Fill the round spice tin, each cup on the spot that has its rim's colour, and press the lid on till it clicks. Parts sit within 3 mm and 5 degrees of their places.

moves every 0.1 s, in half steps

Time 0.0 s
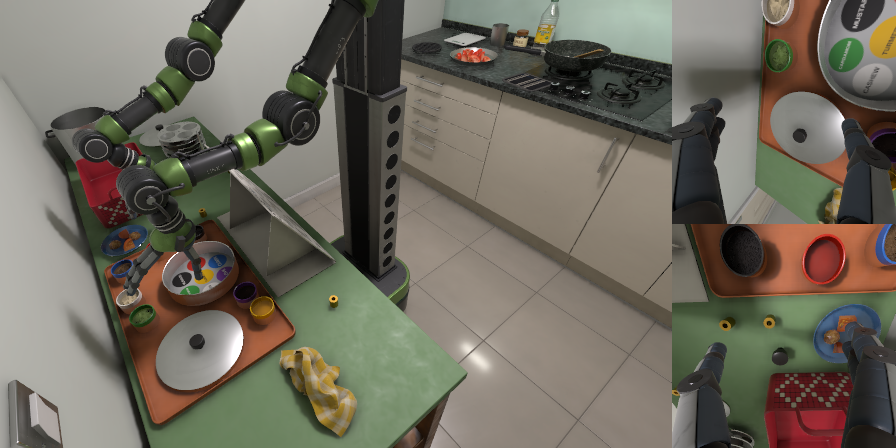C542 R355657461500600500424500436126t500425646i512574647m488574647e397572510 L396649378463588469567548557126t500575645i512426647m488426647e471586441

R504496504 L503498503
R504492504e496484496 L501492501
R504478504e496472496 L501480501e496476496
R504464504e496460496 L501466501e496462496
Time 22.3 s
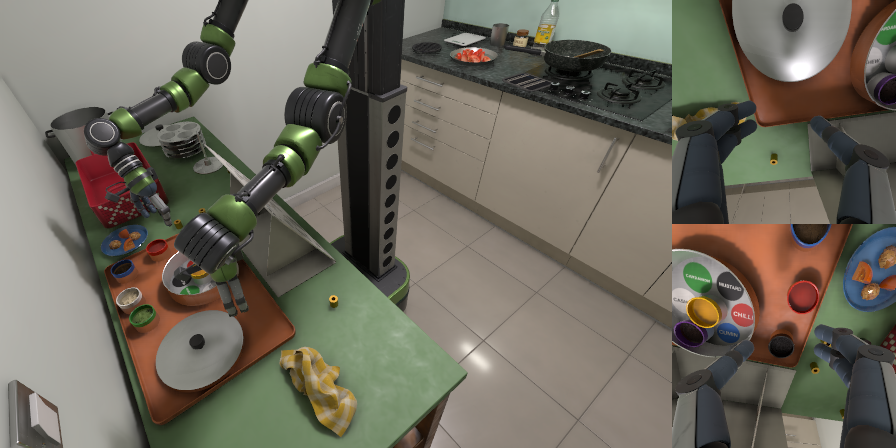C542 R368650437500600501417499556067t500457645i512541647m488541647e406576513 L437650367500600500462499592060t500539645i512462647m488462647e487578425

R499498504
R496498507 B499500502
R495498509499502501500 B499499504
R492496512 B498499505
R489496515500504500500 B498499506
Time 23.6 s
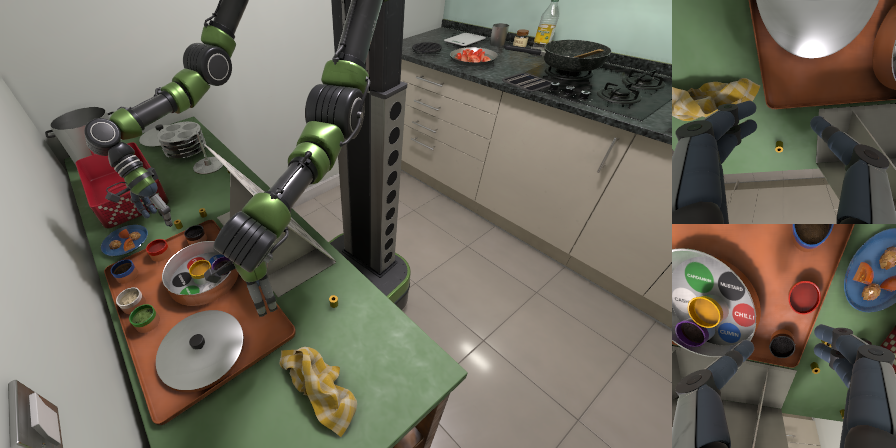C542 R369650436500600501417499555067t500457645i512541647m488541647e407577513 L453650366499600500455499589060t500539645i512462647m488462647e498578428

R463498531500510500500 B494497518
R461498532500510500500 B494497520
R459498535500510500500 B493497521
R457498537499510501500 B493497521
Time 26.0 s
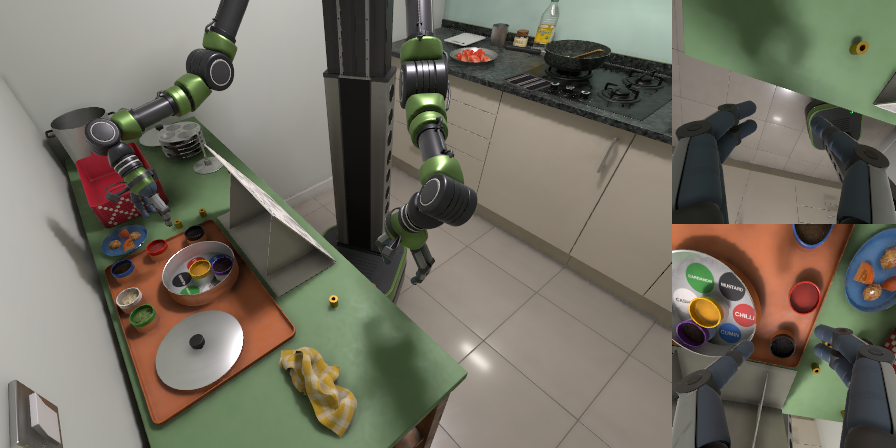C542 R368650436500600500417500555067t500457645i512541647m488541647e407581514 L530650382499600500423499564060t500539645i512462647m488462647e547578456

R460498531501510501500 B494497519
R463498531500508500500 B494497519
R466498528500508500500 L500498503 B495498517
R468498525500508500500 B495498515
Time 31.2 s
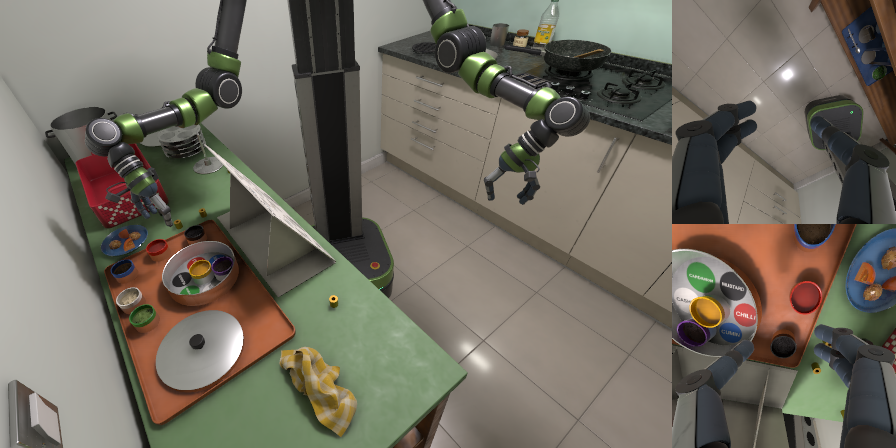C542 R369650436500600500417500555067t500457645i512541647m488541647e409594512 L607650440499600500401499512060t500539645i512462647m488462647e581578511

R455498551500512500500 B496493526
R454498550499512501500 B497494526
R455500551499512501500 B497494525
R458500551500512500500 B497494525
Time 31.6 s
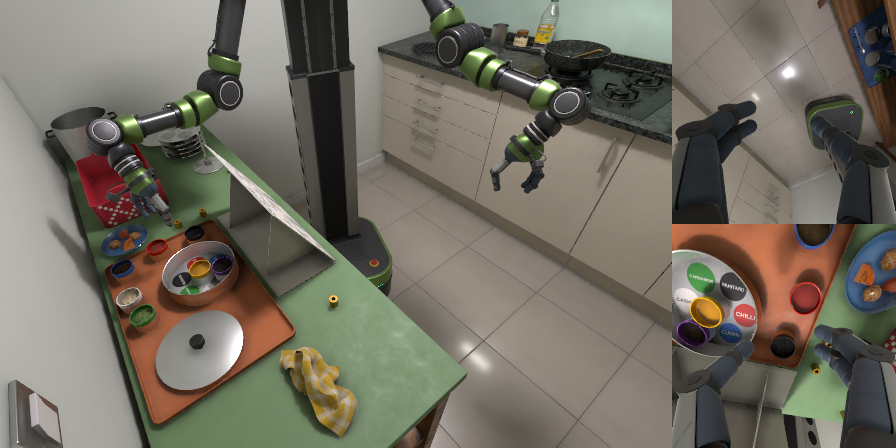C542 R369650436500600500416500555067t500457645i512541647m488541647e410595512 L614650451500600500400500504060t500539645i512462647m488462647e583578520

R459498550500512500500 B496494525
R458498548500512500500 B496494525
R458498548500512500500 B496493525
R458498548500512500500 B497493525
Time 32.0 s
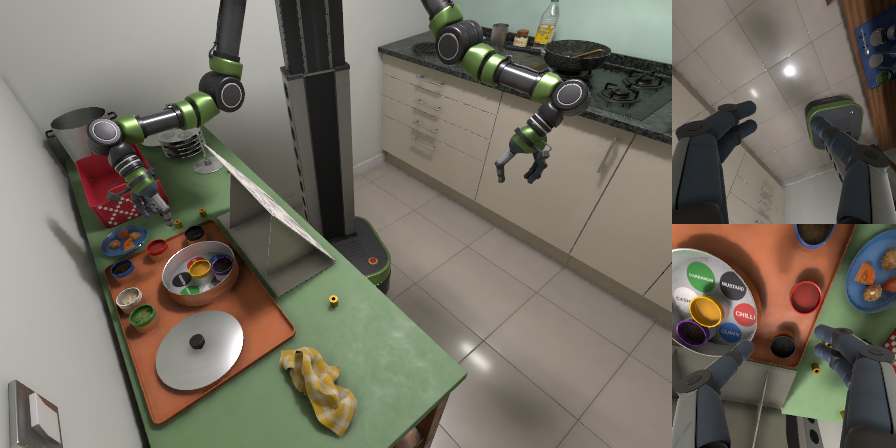C542 R369650436500600500416500555067t500457645i512541647m488541647e411596511 L620650461499600500400499497060t500539645i512462647m488462647e584578528

R458498548500512500500 B497494524
R459500547501512501500 B497495523
R462498544501512501500 B497494523
R462498544500512500500 B497494522
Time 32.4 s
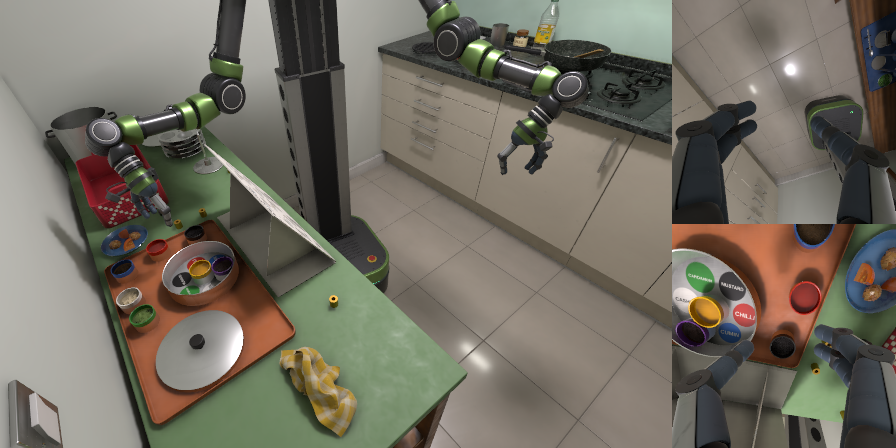C542 R369650436500600500416500555067t500457645i512541647m488541647e412597510 L625650471500600500401499490060t500539645i512462647m488462647e585578535

R462498544500510500500 B497495522
R463500542500510500500 B497495521
R465498541500510500500 B497495521
R466498539500510500500 B497495520
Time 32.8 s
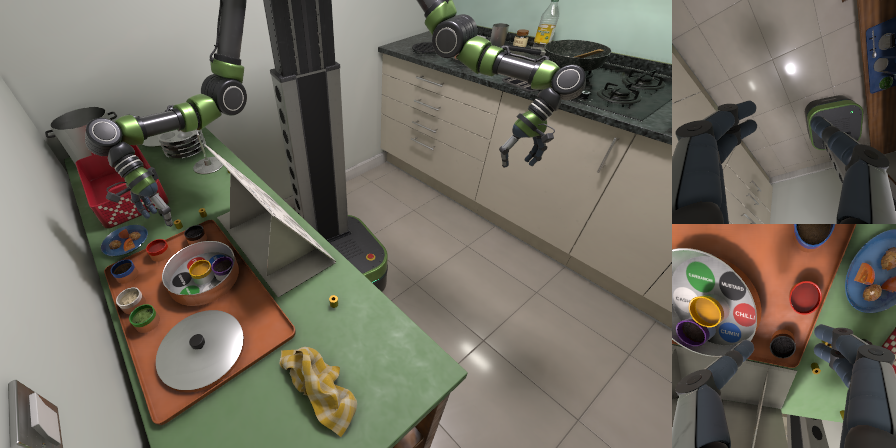C542 R369650436500600500416500555067t500457645i512541647m488541647e413598509 L629650480500600500401499484060t500539645i512462647m488462647e585578542

R466498537500510500500 B497495519
R469498536500510500500 B497495518
R470498535500508500500 B498496517
R470500535500508500500 B498496517
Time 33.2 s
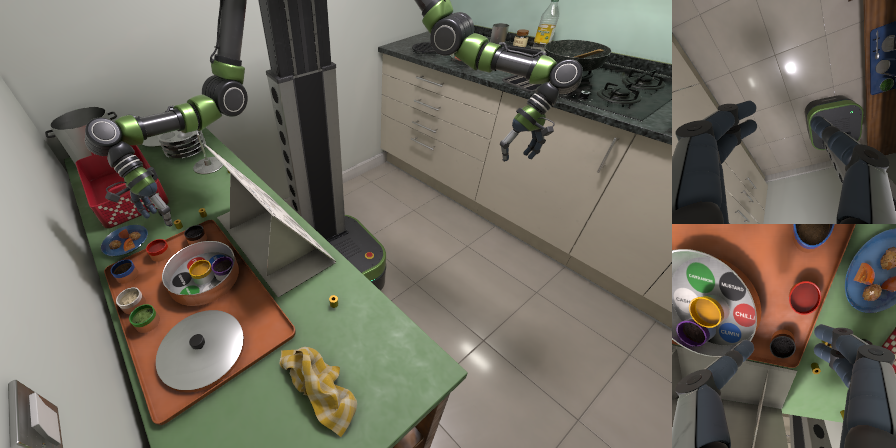C542 R369650436500600500417500555067t500457645i512541647m488541647e413598509 L632650489500600500402500478060t500539645i512462647m488462647e584578548

R473498532501508501500 B498496516
R474498531501508501500 B498496515
R476498529500508500500 B498497514
R477500528500506500500 B498497513
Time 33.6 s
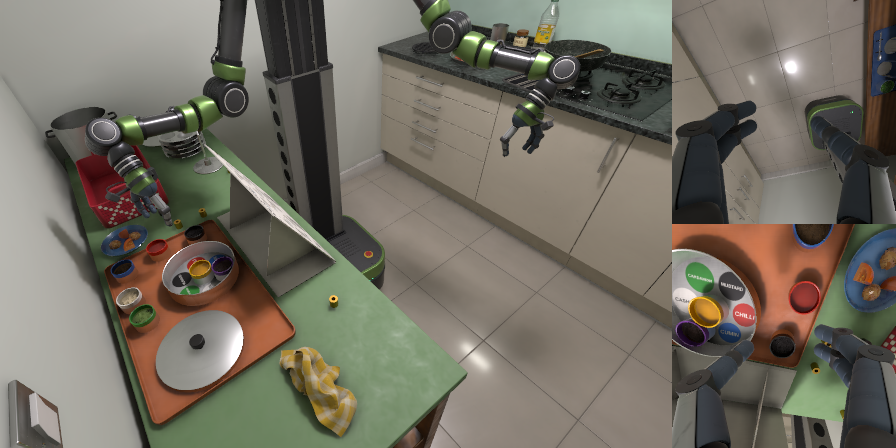C542 R369650436500600500417500555067t500457645i512541647m488541647e414599508 L634650496500600500404500474060t500539645i512462647m488462647e584578553

R478500526500506500500 B498497512
R480498522 B498497511
R481498520500506500500 B498497510
R482498519 B499497509
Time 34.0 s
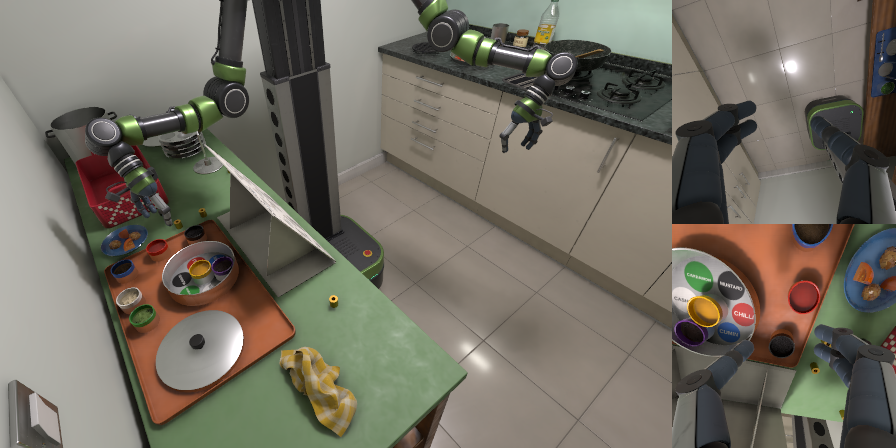C542 R369650437500600500416500555067t500457645i512541647m488541647e414599508 L635650502500600500404499470060t500539645i512462647m488462647e583578557

R485498516500504500500 B499498508
R486498515500504500500 B499499507
R491498513 B499499506
R492498514 B500499505
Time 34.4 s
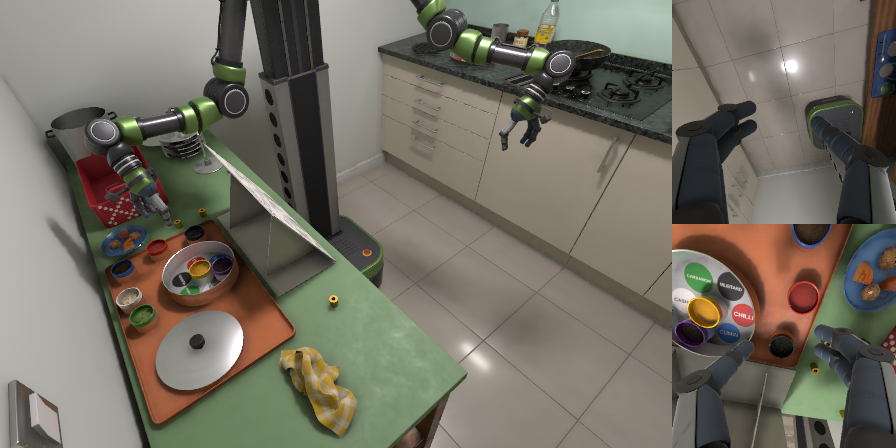C542 R368650437500600500417500555067t500457645i512541647m488541647e414599507 L636650505500600500405500468060t500539645i512462647m488462647e583577559

R493498510500502500500 B500499504
R493500507 B500499503
hold
hold
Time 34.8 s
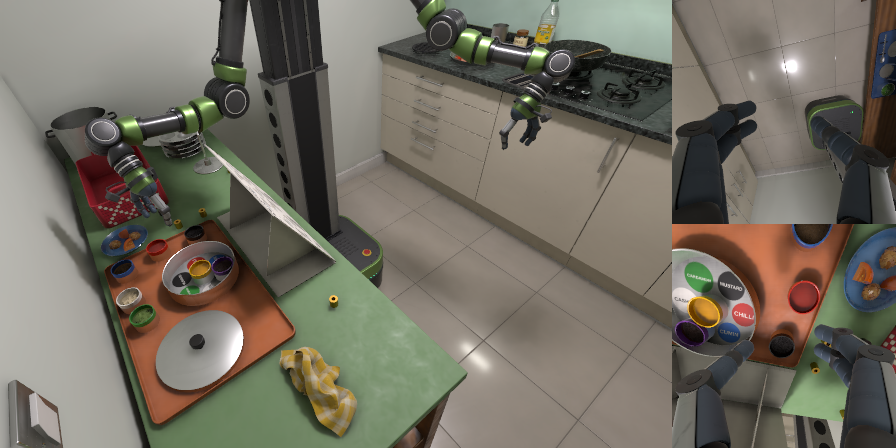C542 R368650436500600501417500555067t500457645i512541647m488541647e415599507 L637650507500600500405499468060t500539645i512462647m488462647e583577560

R499498504
hold
hold
hold
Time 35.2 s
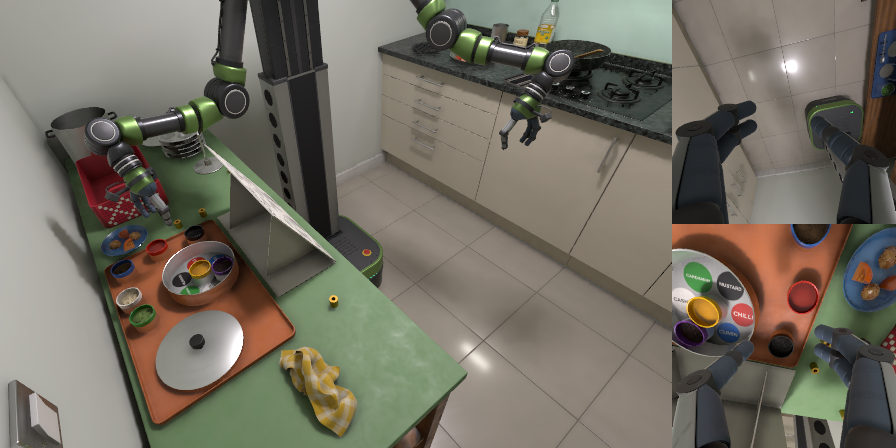C542 R368650437500600501417500555067t500457645i512541647m488541647e415599507 L637650507500600500405500468060t500539645i512462647m488462647e583577560

hold
R500500497500506500500
R501500490500514500500
R501502476500526500500
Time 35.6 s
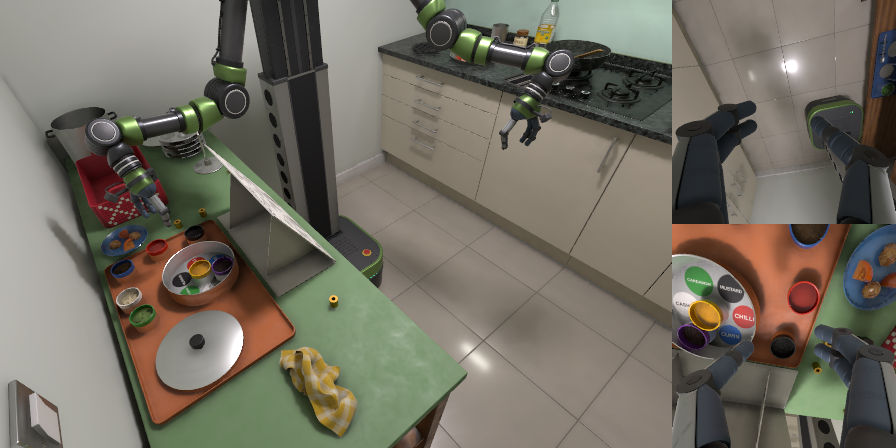C542 R368650436500600501419500559067t500457645i512541647m488541647e415599507 L637650507500600500405500468060t500539645i512462647m488462647e583577560

R500504465500536500500
R496508455499542501500
R493510449499546501500
R488510445497548500500
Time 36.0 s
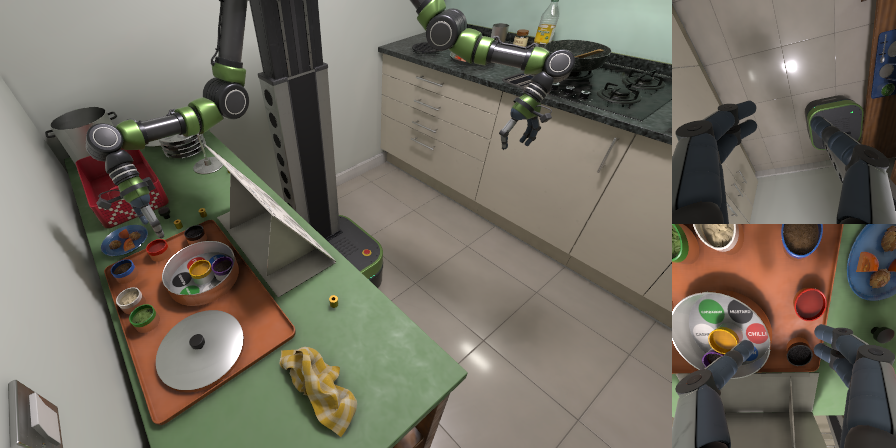C542 R368652428500600501436499577067t500457645i512541647m488541647e415599505 L637650507500600500405500468060t500539645i512462647m488462647e583577560

R485510442497548500500
R484510441499548501500
R482510440499548501500
R482512440499548501500
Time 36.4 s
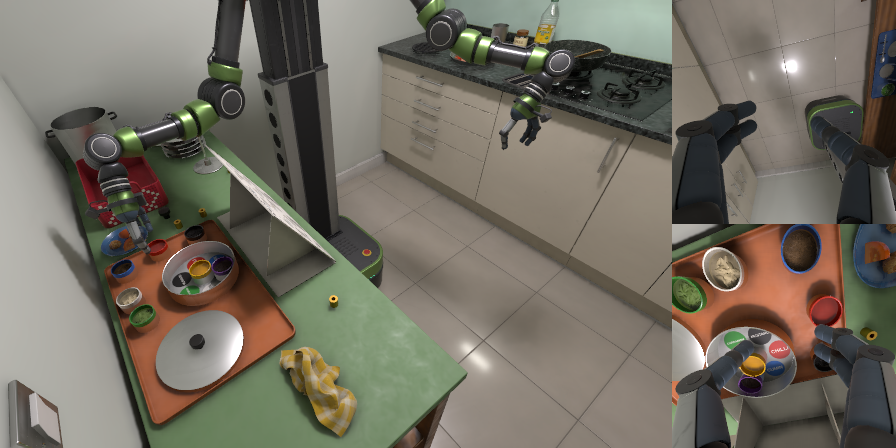C542 R365654418500600501458499591067t500457645i512541647m488541647e413597500 L637650507500600500405500468060t500539645i512462647m488462647e583578560

R479512437497546500500
R478514436499546501500
R477512434499546501500
R477514434499548501500
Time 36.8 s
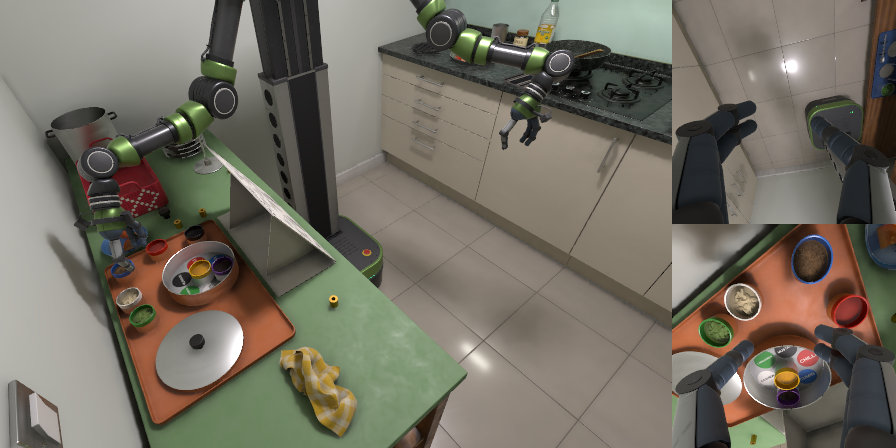C542 R361657406500600501488499599067t500457645i512541647m488541647e410593493 L637650507500600500405500468060t500539645i512462647m488462647e583578560

R475514433499548501500
R475514433499548501500
R475512436499544501500
R480510448499536501500
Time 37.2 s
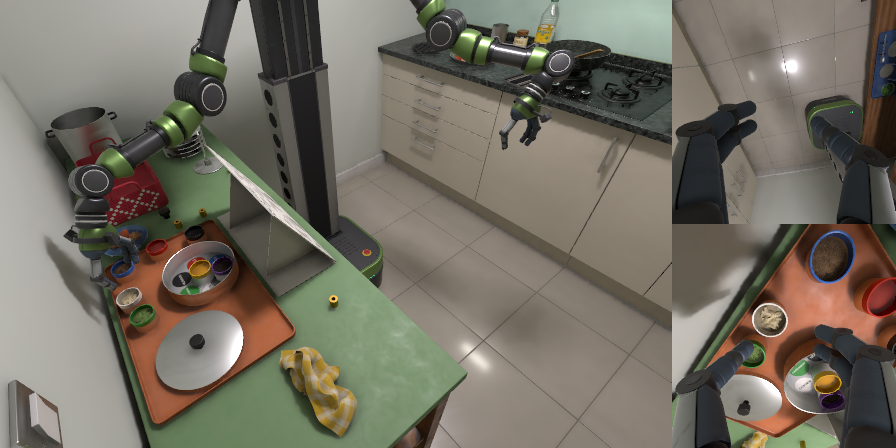C542 R357659395500600501513499599067t500457645i512541647m488541647e406586483 L637650507500600500405500468060t500539645i512462647m488462647e583578560

R485506464499526501500
R492502482
hold
R499498501
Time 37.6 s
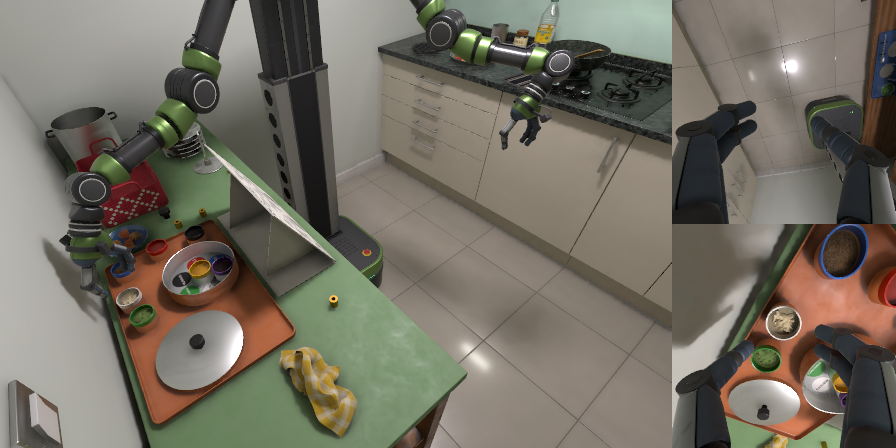C542 R355661390500600500524500597067t500457645i512541647m488541647e404581477 L637650506500600500405500468060t500539645i512462647m488462647e583578560

hold
hold
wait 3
R504498504
hold
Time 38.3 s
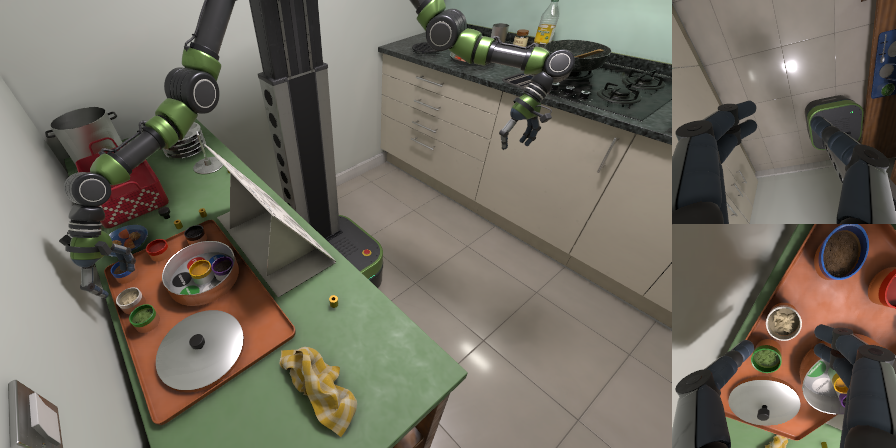C542 R355661390500600500524500597067t500457645i512541647m488541647e404581477 L637650506500600500405500468060t500539645i512462647m488462647e583578560

hold
R502496504
hold
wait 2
R500502503 L500502503
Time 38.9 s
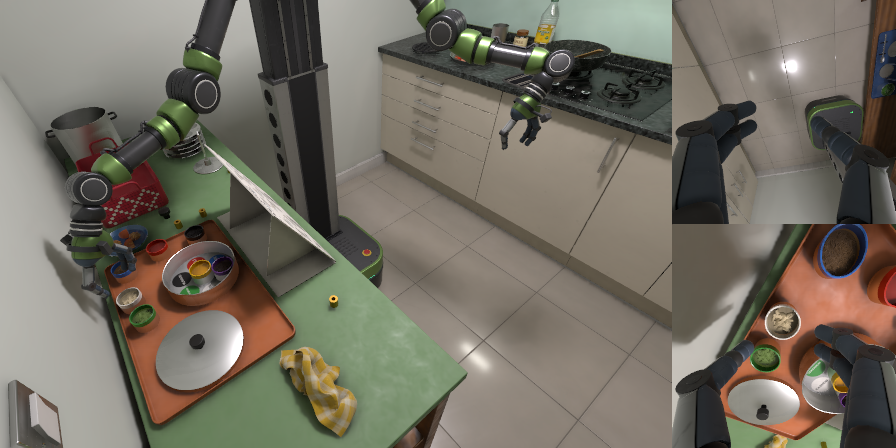C542 R355661390500600500524500597067t500457645i512541647m488541647e405582478 L637650506500600500405500468060t500539645i512462647m488462647e583578560

R500514503e500514497 L500516503e503512497
R500530503e500534497 L500532503e503530497
R500546503e501550499 L499548504e501546499
R501548501e501554499 L500550503e501552499
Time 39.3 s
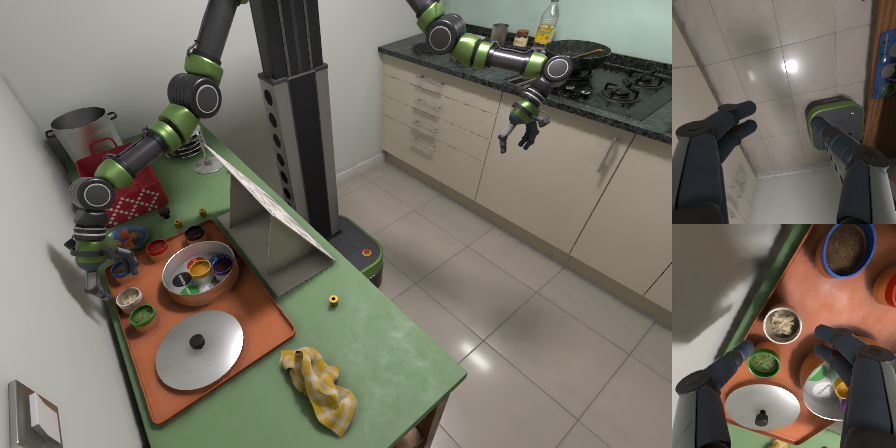C542 R355665390500600500524500597067t500457645i512541647m488541647e405586478 L637655507500600500405500468060t500539645i512462647m488462647e583582560

R501540501e501544499 L500540503e501542499
R500522503e501526499 L500522503e503524497
hold
R499498504499502499500
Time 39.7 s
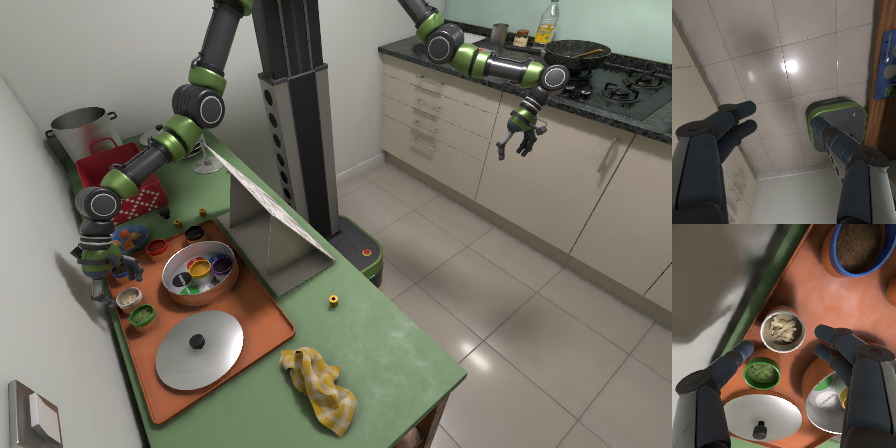C542 R355671390499600500524500597067t500457645i512541647m488541647e405592478 L637660506500600500405500468060t500539645i512462647m488462647e583588560

hold
hold
R501498501500500500500
R501498501
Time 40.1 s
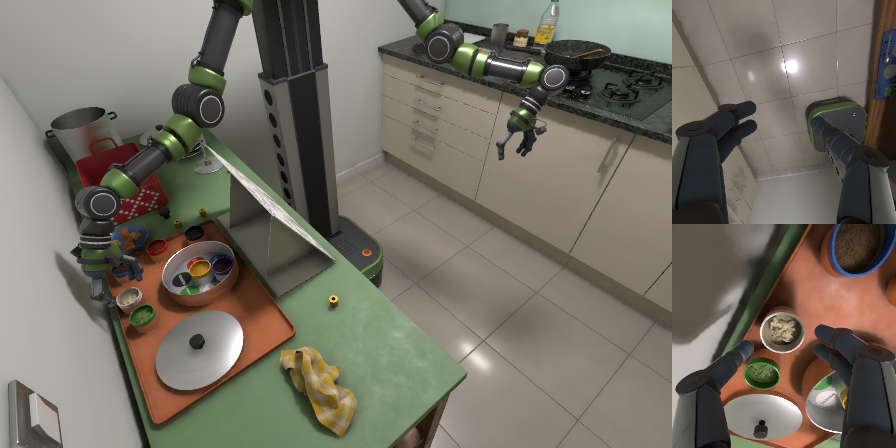C542 R355671390500600500524500597067t500457645i512541647m488541647e404592478 L636660507500600500405500468060t500539645i512462647m488462647e583588560

R500504503 L500500503
R497516503
R496528502500498500500
R499534501
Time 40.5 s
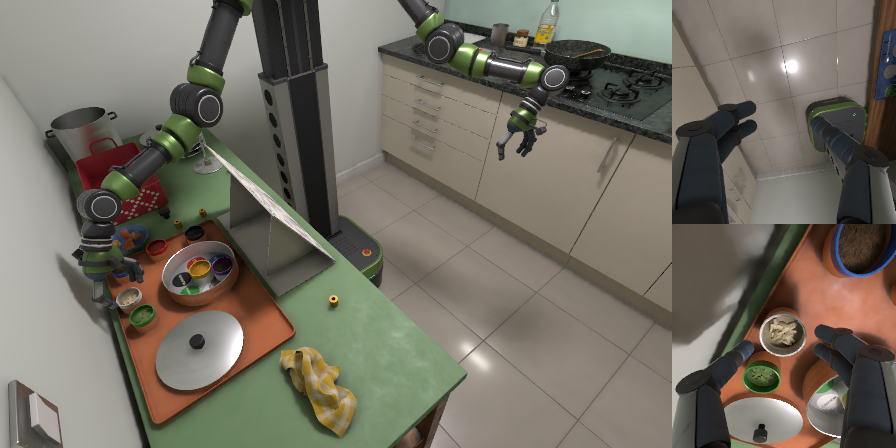C542 R355672390500600500524500597067t500457645i512541647m488541647e404590477 L637660507500600500405500468060t500539645i512462647m488462647e583588560

R499530501t500508500i500492500m500492500
R500520503t500502500i500499500m500499500
R500510503t500507499i500495499m500495499
R500502503t500505500i500495500m500495500
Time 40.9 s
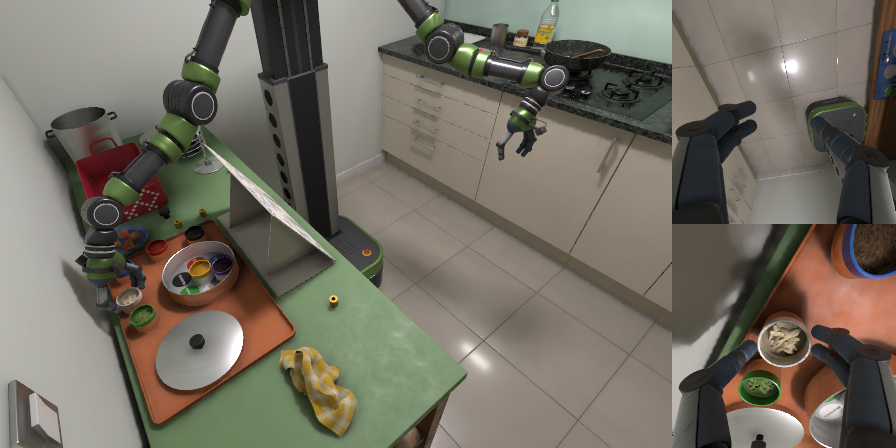C542 R355678390500600500523500597060t500461645i512538647m488538647e402587474 L636660506500600500405500468060t500539645i512462647m488462647e583588560

Ri500495500m500495500
Rt500499500i500495500m500495500
R500488503t500502500i500498500m500498500
R500472503t500509499i500494499m500494499
